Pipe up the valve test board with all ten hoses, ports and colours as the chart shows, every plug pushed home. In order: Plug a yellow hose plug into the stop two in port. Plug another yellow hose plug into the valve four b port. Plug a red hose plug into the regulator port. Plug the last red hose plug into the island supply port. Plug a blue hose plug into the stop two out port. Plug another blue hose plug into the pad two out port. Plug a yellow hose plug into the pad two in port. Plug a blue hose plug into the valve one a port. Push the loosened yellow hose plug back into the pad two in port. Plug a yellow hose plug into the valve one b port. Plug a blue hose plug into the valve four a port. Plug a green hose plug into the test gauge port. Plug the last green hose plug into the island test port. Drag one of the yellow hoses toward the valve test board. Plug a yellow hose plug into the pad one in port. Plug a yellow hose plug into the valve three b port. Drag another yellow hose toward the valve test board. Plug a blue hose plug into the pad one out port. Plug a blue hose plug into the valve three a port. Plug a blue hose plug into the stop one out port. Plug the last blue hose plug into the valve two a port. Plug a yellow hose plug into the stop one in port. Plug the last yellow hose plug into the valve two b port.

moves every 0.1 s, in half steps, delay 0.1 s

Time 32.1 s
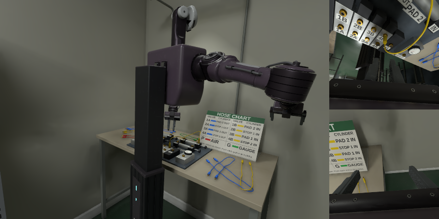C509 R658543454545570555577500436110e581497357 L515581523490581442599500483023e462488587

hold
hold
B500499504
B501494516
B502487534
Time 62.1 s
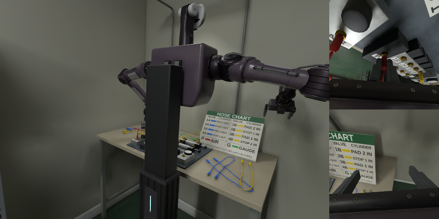C509 R666544485529570565591500459110e617496372 L475604540506581441600500510011e431493552

L498520498
L498524498
L498500498502500500500
hold
hold
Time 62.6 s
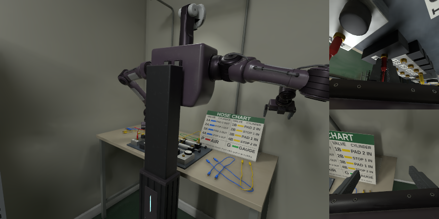C509 R666544485529571565591500459110e617496372 L475605540506581441600500510011e431494552

hold
hold
hold
R482510493493500505460 L498506498502500502500
R461526487484502513460e520468511 L498514498
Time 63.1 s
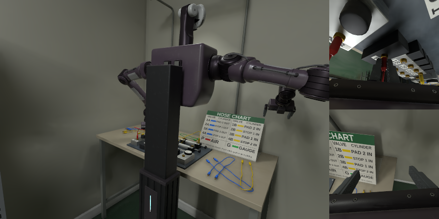C509 R666544485529571564591500459110e617496371 L475605540506581441600500510011e431494552

R432546482474502523460e532460519
R406562476463504531460e550452540
R396566474455506533460 L498512498
R389570472452504535460 L498510498502500500512
R391568469452506535469
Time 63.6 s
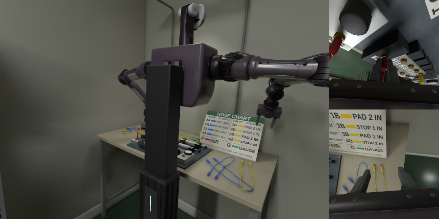C509 R647557480513590541589508454062e627485379 L475606540505581441600500510011e431495552

R390568467451506533500 L498508500
R388566468451506531500 L499500504
R388562468450506529500 L498490509
R390560467449506530500 L497464515
R392560465448506528500 L497442519
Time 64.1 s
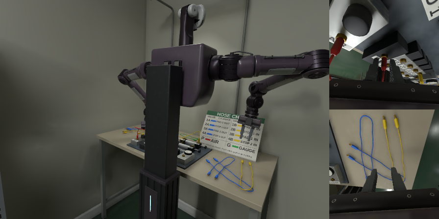C509 R614578471481598491582511444031e643477409 L475604542505581441600500510023e431494552

R394560465450506525500 L499420518502498500500
R398556466452506525500 L503406516502492500500
R418544472459504520500e483554605 L516398519506480501500
R440530481470502514500e480542579 L529396525509464502500
R468516490485502509500 L538394532508452501500
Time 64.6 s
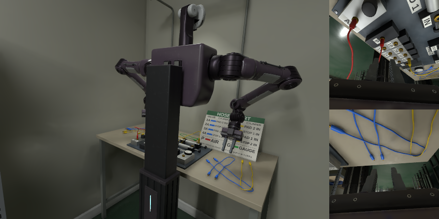C509 R589591463461580454578501437031e644489444 L476583547509583445599500517023e427476549

L543392537510444500500
L548390538508440499500
L548392538505438495500e475460429
R502500498 L551400544502438491500
L554412551500440490500
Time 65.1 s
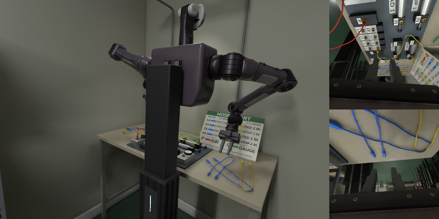C509 R585593462458575449577500436031e642492449 L488554558534587463577497564023e421455532

L566440563498442488500
L577468575496442487500
L582496581493442485500
L577520577493444483500
L567546567492446481500
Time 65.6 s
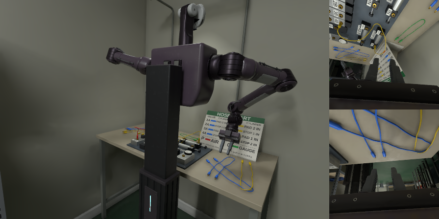C509 R585593462458575449577500436031e642492449 L509541579559580489525494597023e418461530

L552560551492450481500
L534552532495464485500
L520534519496478491500
L507518507499488494500
L502506500
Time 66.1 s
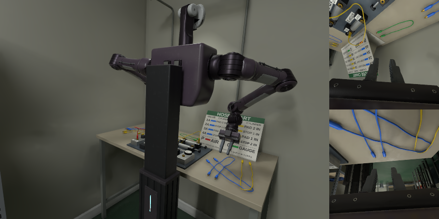C509 R585593462458575449577500436031e643492449 L519553590570572506493499600023e420469538

hold
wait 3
R502502498
R504502497 L501500496
hold
R501500496
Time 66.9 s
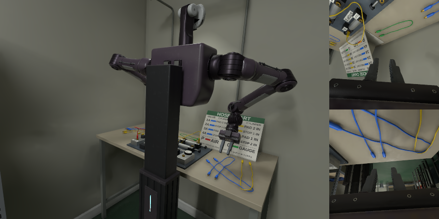C509 R586594462458575449577500436031e642492449 L519554590570571507490499600023e420469538

hold
hold
R489502484498498500497
R476506470494498503500
R463512454489496508500
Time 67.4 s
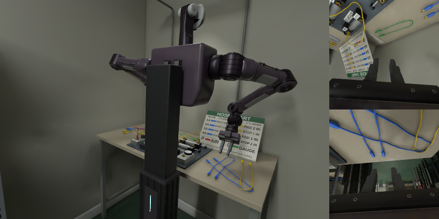C509 R584594460458575448578500437031e642493449 L520554590570571507491499600023e420470538

R457520445488494510500
R463540452488494510500
R473560464488496510500
R481570473488496510500
R486570478489496508500e463566529
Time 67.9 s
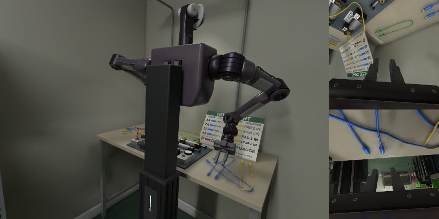C509 R575605449454563438580500441028e638504452 L519554590570571507490499600023e420470538

R489560482493496505500e467556518
R491548485
R496530491
R499518494
R500510498
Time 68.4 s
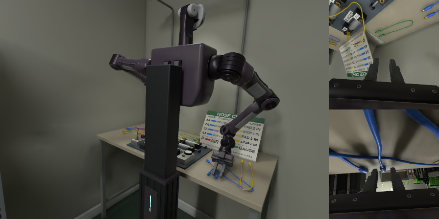C509 R573618446453559434582500442028e631516457 L520554590570571507491499600023e420470538

R500508498500500500500
hold
hold
R502504498502500500473
hold
hold
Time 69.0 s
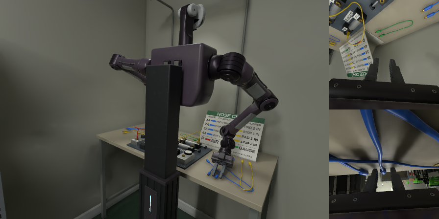C509 R573619446453558434582500443027e630517457 L520554590570571507491499600023e420470538

hold
hold
hold
R499502496
R499494496
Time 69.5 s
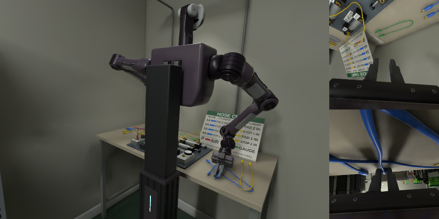C509 R573619446453558433582500443012e630517458 L520554590570571507491499600023e420470538

R500480498
R498458500502500500500
R497440507506500499500
R494426523516500497500
R489418543526498495500e534438477
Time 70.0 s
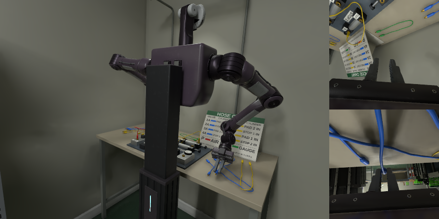C509 R572611447454561435582501443012e634512454 L520554590570571507491499600023e420470538

R486412559533498494500e531430480
R484410568539496491500
R480420577543496490500
R479438587543494490500
R476464600543494488500
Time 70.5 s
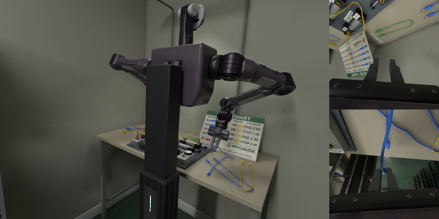C509 R568588464461582458584513447012e642495448 L520554590570571507491499600023e420470538

R472486613543494488500
R471500621542492486500e474492570
R470504625542492484500e467492577
R470504625541494482500e461496576
R472504623541494482500e456500571
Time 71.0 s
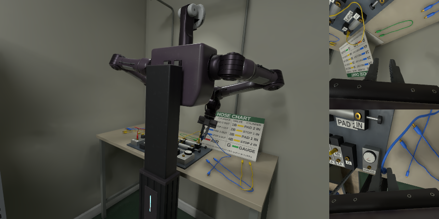C509 R561584496474596491590521461012e637492464 L520554590570571507491499600023e420470538

R474504623541492480500e452500570
R474504623541492478500e440500572
R472502623541492478500e433498569
R472500625540492476500
R474500625538492475500
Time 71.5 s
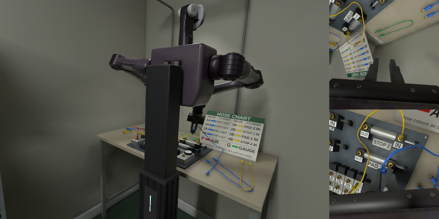C509 R553585527490597523595517473012e622491483 L520554590570571507490499600023e420470538

R475500620536492475500e431530543
R478508602533494478500e444552525
R484522578527496481500e454558513
R494542546516498489500e467556500
R501556516507500495500e477540498
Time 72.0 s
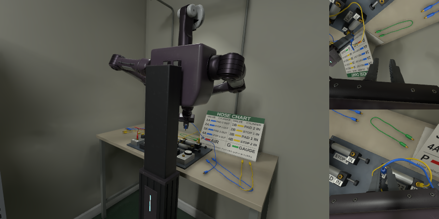C509 R545587561508583555599502483012e605500493 L519554590570571507491499600023e420470538

R504556499
R503546495
R501532496
R500516498
R501506496
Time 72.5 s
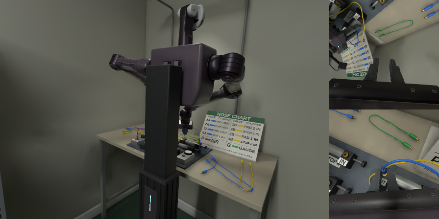C509 R545599564510581557599500483012e601507493 L520554590570571507491499600023e420470538

hold
R501500496
hold
hold
R502502498
R502506498
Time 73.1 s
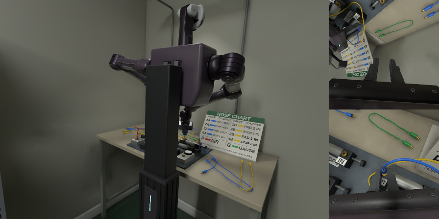C509 R545601563510581557599500483012e601508493 L520554590570571507491499600023e420470538

R499508496
R499508496
R499510496e499514494
R502510498e500520490
R502510498
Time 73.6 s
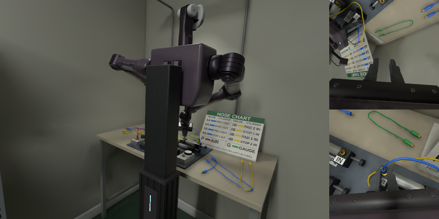C509 R545603563510581557599500483012e600510492 L520554590570571507491499600023e420470538

R502512498
R502514498
R502514498
R502516498
R502520498
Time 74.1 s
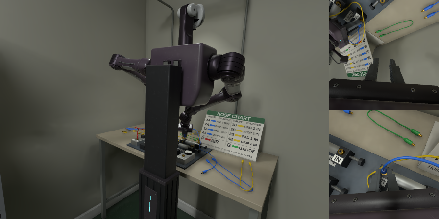C509 R545605563510581558599500483012e600512491 L520554590570571507491499600023e420470538

R502524498
R502526498
R500500498500500500500
R502500498498500500500
hold
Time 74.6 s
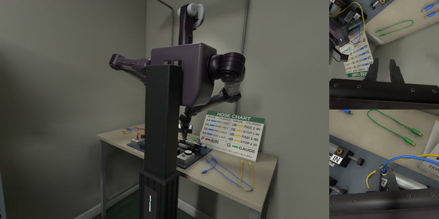C509 R545606564510580559599500483012e600513491 L520554590570571507491499600023e420470539

hold
hold
hold
R502500498498498500512
hold
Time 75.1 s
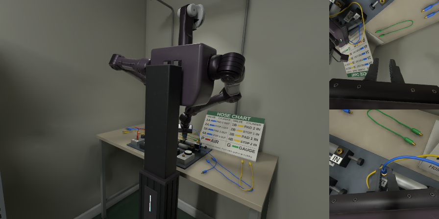C509 R545606564510581558599500483012e600513491 L519554590570571507490499600023e420470538

R501500496
hold
R499496496
R499490492
R498480488
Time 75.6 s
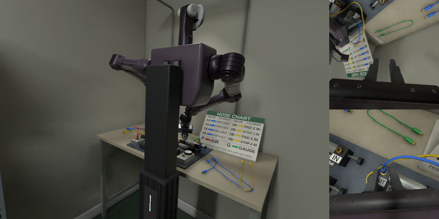C509 R545606563510581557599500484024e600513491 L520554590570571507491499600023e420470538

R496462480
R497446474500500500506e520486496
R501430473499496496500e522478498
R506424475499490492500e522476498
R514440467497474484500e526464499
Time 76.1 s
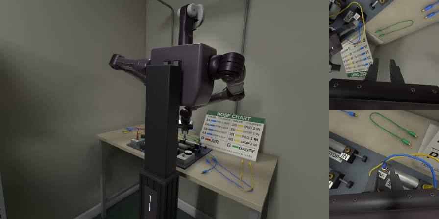C509 R545595559509581557599499485024e606509489 L520554590570571507491499600023e420469538

R525464457493458475500e533450500
R533482445492444467500e534442496
R536492441491436461500e532436496
R538498440493434461500e530432495
R537500438493432461500e523428494
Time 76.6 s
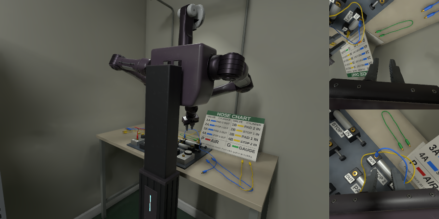C509 R551585547506583556593474527030e615495488 L520554590570571507491499600023e420470538

R537498438493432461500e521430492
R538496440493434463500e516432489
R538498440495432464500e512432490
R539498438495432464500e527452471
R539498438495432462500e548488451
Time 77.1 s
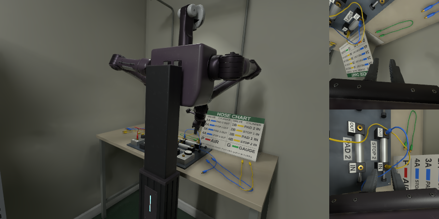C509 R562585530501584554543451576030e620476485 L520554590570571507491499600023e420470538

R539500438497430464500e563508432
R539498438499430464500e563510421
R537498438499430464500e557510412
R536498439500430465500e554512405
R536498441502428465500e549514391
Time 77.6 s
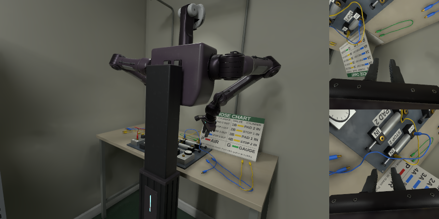C509 R572584516497586551478450584030e636475466 L520554590570571507491499600023e420469538

R538498440502428465500e543520378
R537500438502428467500e533520370
R537500438504428467500e517518361
R538500440506428466500e505524351
R535510445506428468500e489530360
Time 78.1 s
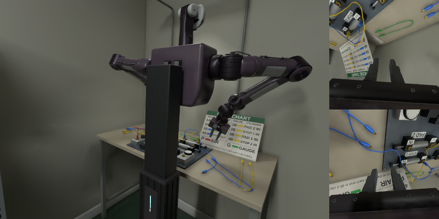C509 R583584498491587548414469540030e646480432 L520554590570571507491499600023e420470538

R530522452504430469500e479534388
R525536459505434471500e477534421
R521542468506442475500e481528453
R514532479505458481500e489518474
R508518486504476489500
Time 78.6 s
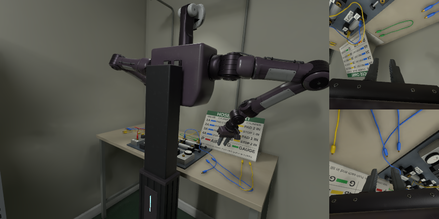C509 R591591486486588545402495479030e641488404 L520554590570571507491499600023e420470538

R501506494501490496500
R499500496
hold
hold
R484504503508502501500
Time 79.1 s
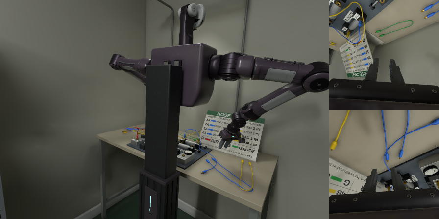C509 R591594485485589544405500469030e641489403 L520554590570571507491499600023e420470538

R465508506515502503500e495526495
R443514508523506506500e491546496
R435522512530508509500e487564504
R445542512534508508500e482580511
R461558511536510508500e474588515
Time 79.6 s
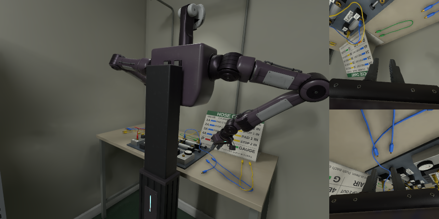C509 R579598488483578561404500473030e639499403 L520554590570571507491499600023e420470538

R473566507534508508500
R479566506530506509500
R485558507520504507500
R491546508509502502500
R497530505
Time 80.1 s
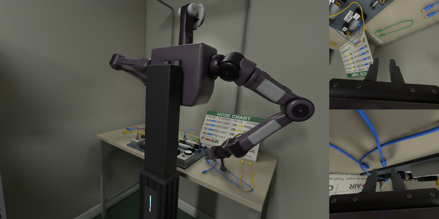C509 R573615490483560579402500479030e632520409 L520554590570571507491499600023e420470539

R500516500
R500510498
R500508498
hold
hold
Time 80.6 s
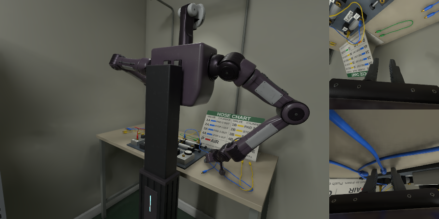C509 R573619491483559579402500479030e630524411 L520554590570571507491499600023e420470539

R502502498500500500470
hold
hold
hold
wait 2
R498496498
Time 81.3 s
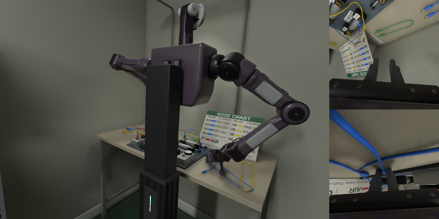C509 R573619491483559579402500479012e630524411 L520554590570571507491499600023e420470539

R498486498
R500468500500502500500
R498450500499502504500
R493438505495508515500
R486434515489518530500
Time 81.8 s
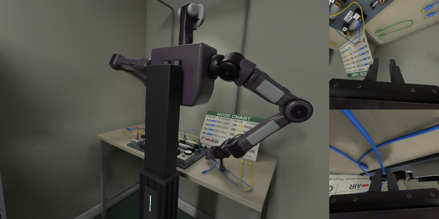C509 R573613491483559579402499480011e632520409 L520554590570571507491499600023e420470539

R478434524482528544500
R474432533475534553500
R470432536472538558500e516478511 L500500498
R470434536472540558500e516482519
R468436536470542556500
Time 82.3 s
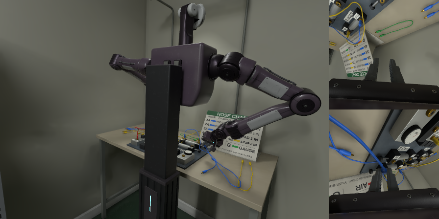C509 R567594499477565572410457511011e635512407 L520554590570571507491499600023e420470539

R466442537468542557500
R463456541467544555500
R460476550465544551500
R456492557462546550500
R452500562462548550500
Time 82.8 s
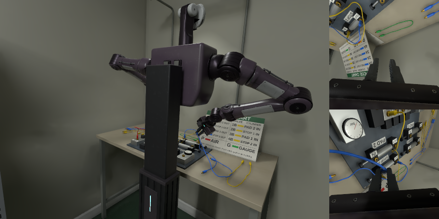C509 R558582509470571563450432553011e637514419 L520554590570571507491499600023e420470538

R450504562462548548500
R450504560460548546500e465540596
R450504560459550544500e458536591
R452504560459550540500
R452504558456550539500
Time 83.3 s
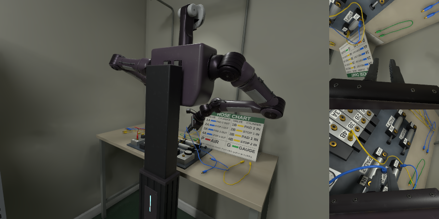C509 R545582527462577551511449585011e629526444 L520554590570571507490499600023e420470538

R452506558456550539500
R458514550463544531500
R470528536471532522500
R484542521484520513500
R493554505495510505500
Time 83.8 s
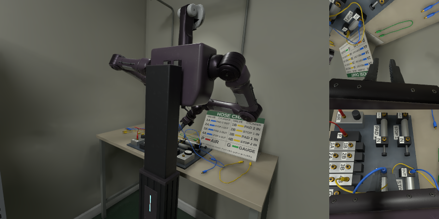C509 R531587544455581538561496580011e613534461 L519554590570571507491499600023e420470538

R500552498
R501540496
R501526496
R502514498500500500500
R500506498
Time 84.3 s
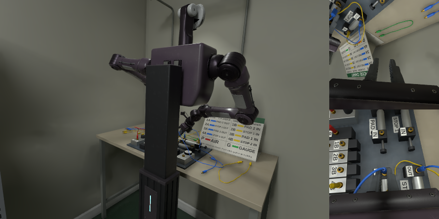C509 R531599545455581538564500577011e610537460 L520554590570571507490499600023e420470538

hold
hold
hold
hold
hold
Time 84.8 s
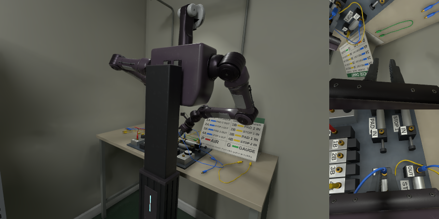C509 R530600545455581538564500577011e609538460 L520554590570571507491499600023e420470538

R502502498
R502508498
R500510498
R500508498
R499508496
R499510496
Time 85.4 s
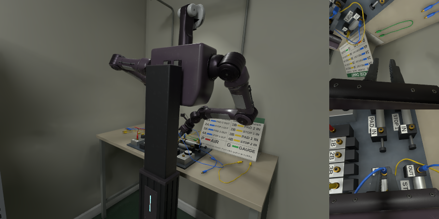C509 R531602546455581538564500577011e609538459 L520554590570571507491499600023e420470538

R502510498
R502510498
R502514498
R502516498
R502516498
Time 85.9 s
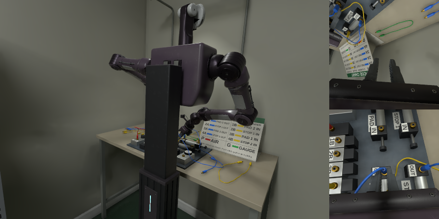C509 R530604545454580538564500577011e608538459 L520554590570571507491499600023e420470538

R502520498
R502524498
R502528498
R502526498
R500500498500500498500
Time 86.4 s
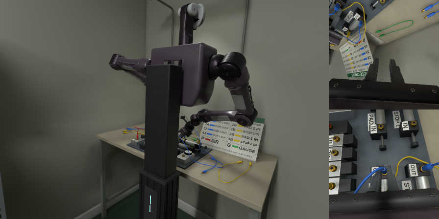C509 R530606545454580539564500577011e608539459 L520554590570571507491499600023e420470539

R502500498
hold
hold
hold
hold
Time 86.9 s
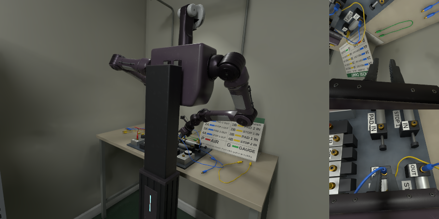C509 R530606545454580538563500577011e608539459 L520554590570571507491499600023e420470538

R502500498498500498513
hold
hold
hold
hold
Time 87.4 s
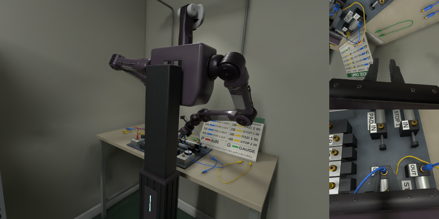C509 R530606545454581537564500577015e608539459 L519554590570571507490499600023e420470538

hold
R499496496
R505490493
R510478490
R516460485
